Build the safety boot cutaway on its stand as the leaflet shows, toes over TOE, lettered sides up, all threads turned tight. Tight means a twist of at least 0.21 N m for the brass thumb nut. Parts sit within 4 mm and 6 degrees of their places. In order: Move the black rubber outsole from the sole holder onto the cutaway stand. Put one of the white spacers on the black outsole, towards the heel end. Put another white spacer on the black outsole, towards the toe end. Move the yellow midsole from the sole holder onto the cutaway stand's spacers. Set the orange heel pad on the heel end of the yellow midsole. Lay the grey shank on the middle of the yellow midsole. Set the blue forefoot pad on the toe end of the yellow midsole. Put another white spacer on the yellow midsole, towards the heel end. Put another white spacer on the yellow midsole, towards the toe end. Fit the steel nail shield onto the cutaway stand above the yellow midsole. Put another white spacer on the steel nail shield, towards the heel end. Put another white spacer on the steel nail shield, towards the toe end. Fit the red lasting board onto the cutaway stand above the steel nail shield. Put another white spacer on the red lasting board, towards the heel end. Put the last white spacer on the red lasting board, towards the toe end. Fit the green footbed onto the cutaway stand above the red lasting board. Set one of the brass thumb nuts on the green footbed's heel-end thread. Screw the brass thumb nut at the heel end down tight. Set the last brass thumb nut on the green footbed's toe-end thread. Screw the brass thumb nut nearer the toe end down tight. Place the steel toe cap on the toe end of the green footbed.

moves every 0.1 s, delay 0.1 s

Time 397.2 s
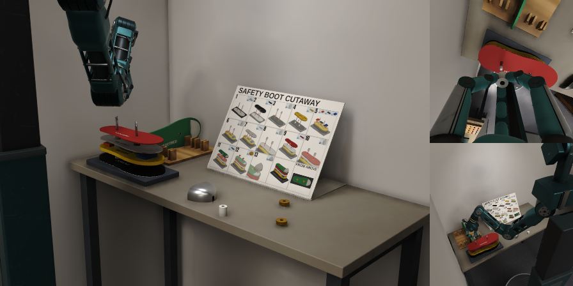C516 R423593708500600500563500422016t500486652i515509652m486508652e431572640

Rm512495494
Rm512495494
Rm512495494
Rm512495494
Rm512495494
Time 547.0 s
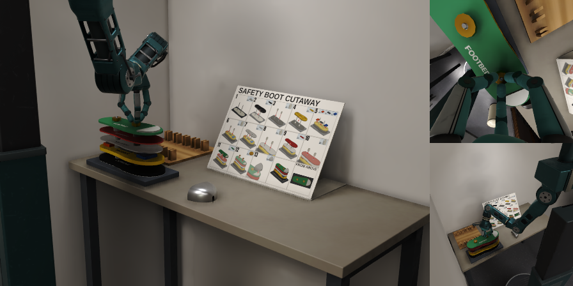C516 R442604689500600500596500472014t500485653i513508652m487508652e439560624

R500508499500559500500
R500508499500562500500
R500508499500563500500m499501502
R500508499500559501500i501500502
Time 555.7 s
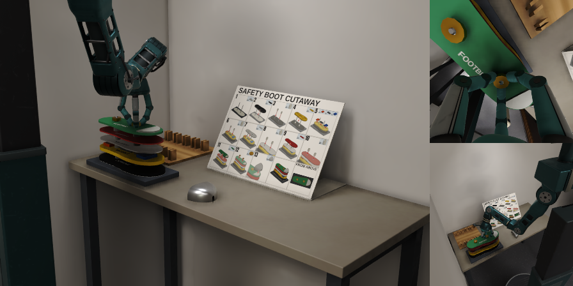C516 R442607689500600500590500456022t500481651i516509651m483510651e437562620

R499500500500534500500
R499500500500532499500
R499500500500532499500
R499500500501532500500
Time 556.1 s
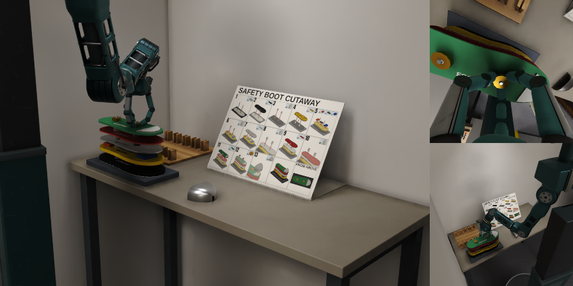C516 R442607689500600500558500418022t500481651i516509651m483510651e434564613

R500500500501531500500
R500500500500529500500
R500500501500525499500
R500500501500516500500
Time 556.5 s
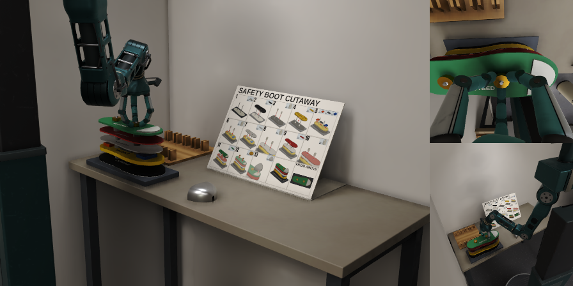C516 R442607689500600500519500402022t500481651i517510651m483510651e432565609

R501500499500507500500m533481474
hold
hold
Rt500520489i471483481m526485483
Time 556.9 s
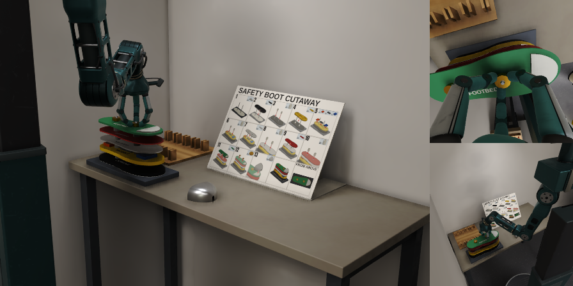C516 R442607690500600501505501400021t500483651i518510651m484509651e431565609

R501500498500497500500t500507497i489494496m510494496
R501501498499477500500t500499500i500500501m500500501
R501501498499456500500t500499500i501500500m499500500
R502502499499443500500t500499499i501501499m499501499
R501502500500440501500t500500499i502501499m499501499
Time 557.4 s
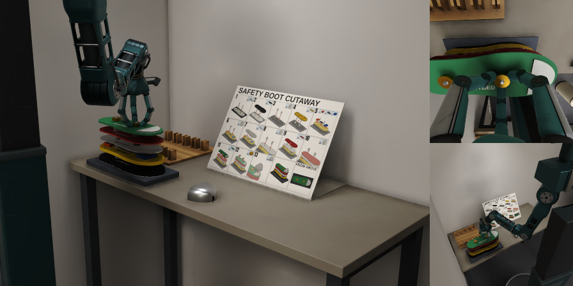C516 R442607689501600500533499406026t500479652i519511652m482510652e432565610

R500501500499439501500t500498499i503502500m497502499
R500501500499443501500
R500500500500463501500m498501500
R500500500500485501500
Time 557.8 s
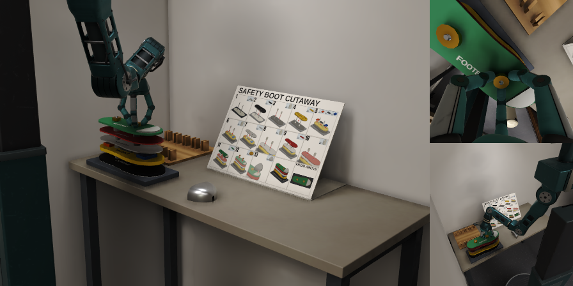C516 R442607689501600500592499461030t500477651i521512651m480512651e438561621

Rm500500501
Ri502501501m501500500
Rt500499502i500500501m500500501
Rt500501502i498499501m502499501
Rt500502501i497498501
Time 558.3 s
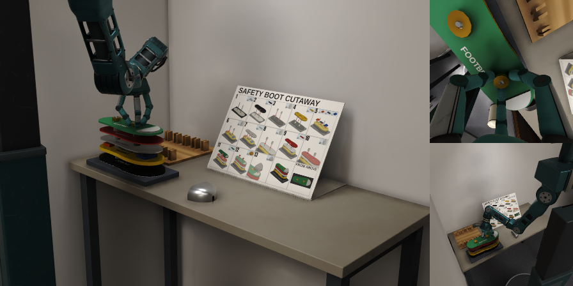C516 R442607689500600500596500474032t500477651i522512652m479512651e438560623

Rt500504500i496498500m503498500
Rt500505500i496497500m504498500
Rt500500501i496497500m504498500
Rt500505498i493496497m506496497
Rt500517491i479488487m521488487
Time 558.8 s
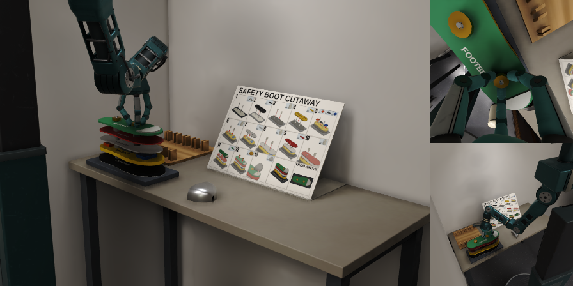C516 R442607689500600500596500474026t500479653i518511653m481511653e438560623

Rt500528484i467481475m532481476
Rt500530481i465480471m535480472
R500501499500502500500
R500500499500511500500t500528483i466480473
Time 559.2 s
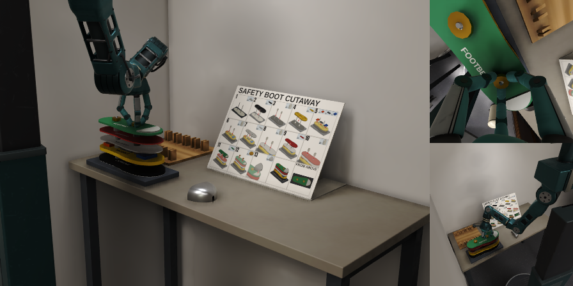C516 R442607689500600500596500474022t500482651i516509651m483510651e438560623

R500500499500521500500
R500500499500528500500
R500500499500531500500
R500500499501532500500
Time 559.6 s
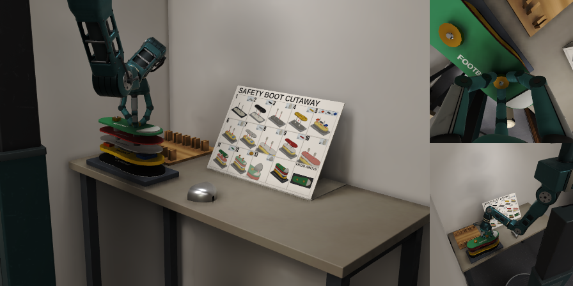C516 R442607690500600500590500456021t500482651i516509651m483510651e437562619

R499500499501533500500
R499500499500533500500
R499500499500533500500
R499500500500533500500
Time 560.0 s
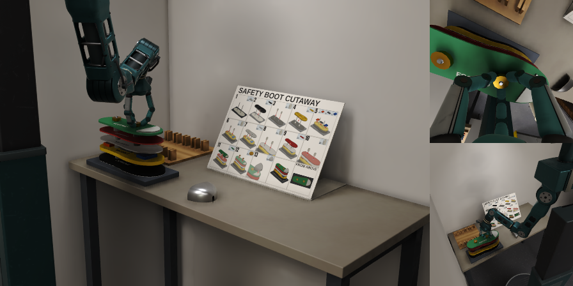C516 R442607689500600500559500419022t500481651i516509651m483510651e434564613

R499500500501533499500
R500501502501531499500
R500501502500527500500t500530482m532481475
R501500502500517500500
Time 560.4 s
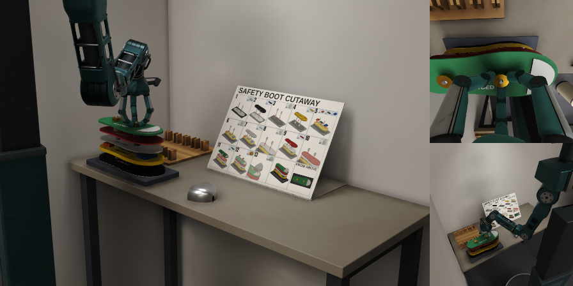C516 R442607689500600501520500402021t500480652i517510651m485509651e432565609

hold
hold
hold
R502501499t500514493i479488489m518490490
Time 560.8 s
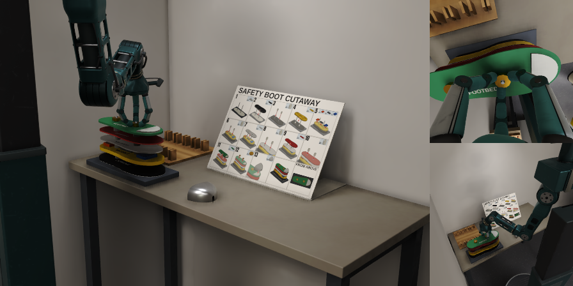C516 R441607690500600500506500400021t500483651i518511652m485509651e431565609

Rt500501500i499500500m501500500
Rt500499500i501500500m499500500
R502501499t500499500m499501500
Rt500499499i501501500m499500499
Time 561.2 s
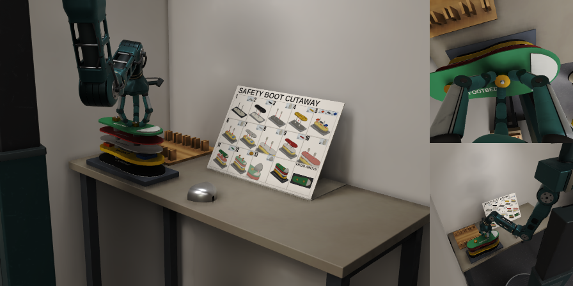C516 R442607689500600501505501400025t500480652i520511652m483510651e431565609

Rt500498499i502501500m499501499
Rt500493500i507504500m494504500
Rt500491501i508505501m492504501
Rt500494501i508505501
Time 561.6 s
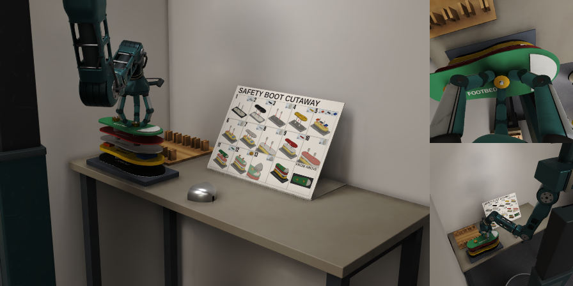C516 R442607689500600500505500400033t500475651i522513651m479512651e431566608

Rt500497501i506504501
Ri505503501m498501501
Ri502501501
R500496500t500503499i497498499m503498499
R500487500t500507497i491495497m508495497
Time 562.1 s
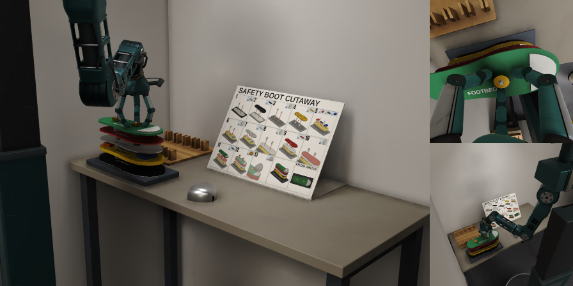C516 R442607689500600501505500400044t500471652i528516652m475515652e431566608

R502480500500501500500t500510496i487492495m512493495
R505478498t500497501i501500501m497502501
R513481494500502499500i505503503m493504503
R524487489501504498500
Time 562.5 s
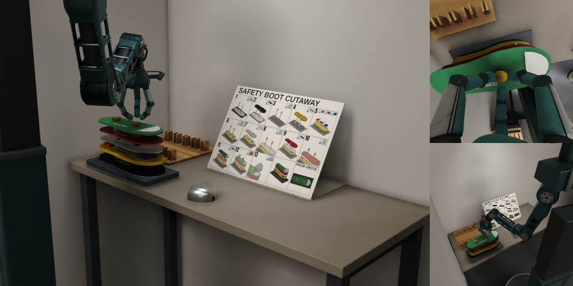C516 R443600689500600500504500400026t500478650i519511649m483510649e431565610

R537495485501506497500
R548501481502507497500
R556504479503508496500
R559504479504509495500
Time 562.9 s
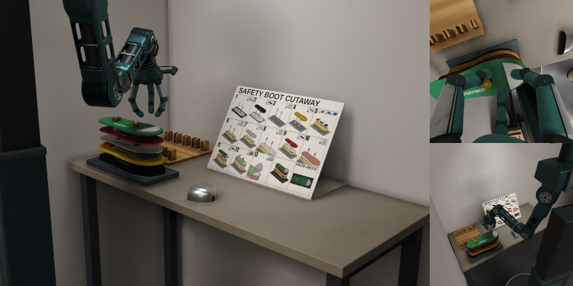C516 R454597684503600502498502400041t500471652i525514652m475514652e434566607

R559502480504509495500
R558500481504508495500
R559497482504508495500
R559496482504508495500
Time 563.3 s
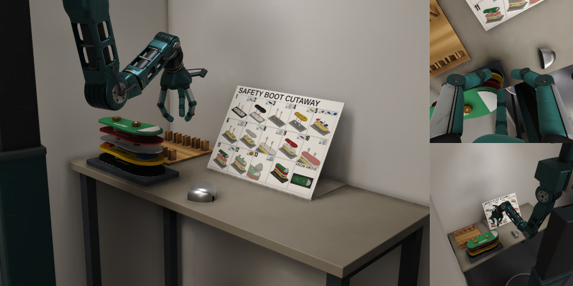C516 R481598675510599507485509402041t500471652i525514652m475515652e437566603

R556496482504508495500
R552497483503508495500
R542498484502507496500
R531499488501505497500
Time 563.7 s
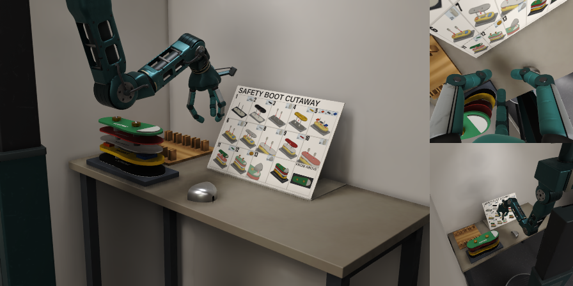C516 R504597668517598511474515405041t500471652i525514652m475515652e443565603

R518500492
R508500497500501499500
hold
hold
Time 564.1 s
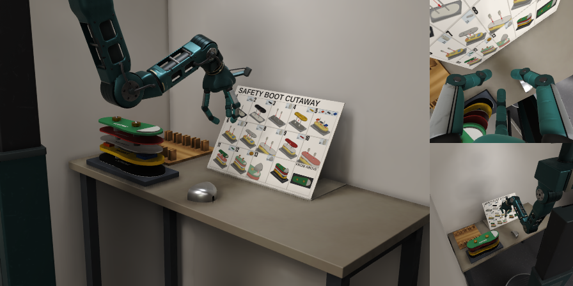C516 R513597664520597511470517406041t500471652i525514652m475515652e446564604

hold
B499500504
B496500515
B491500531
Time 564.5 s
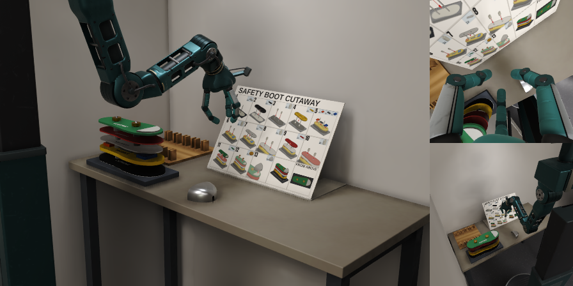C516 R513597664520597511471517406041t500471652i525514652m475515652e446564604

R498499501 B486499547
B482499557
B480499564
R498499499 B479499567
